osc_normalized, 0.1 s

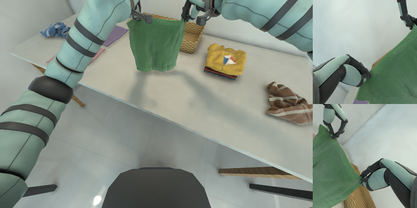R 698 -113 261, 43 21 -88, 79 38 48, 0, tips 13 40 102, 18 48 106, 4 39 101. L 698 69 264, 48 -4 -88, -87 9 -48, 0, tips 11 -43 100, 18 -41 103, 2 -47 105. Base. Head 0 45. Camera 201 -1 467, 51 0 -86, 0 -100 0

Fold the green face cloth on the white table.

[0.000, 0.000, 0.000, 0.000, 0.000, 0.000, 1.00, 0.000, 0.000, 0.000, 0.000, 0.000, 0.000, 0.000, 0.000, 0.000, 0.000, 0.000, 0.000, 0.000, 0.000, 0.000, 1.00, 0.000, 0.000, 0.000, 0.000, 0.000, 0.000, 0.000, 0.000, 0.000, 0.000, 0.000, 0.000, 0.000, 0.000]
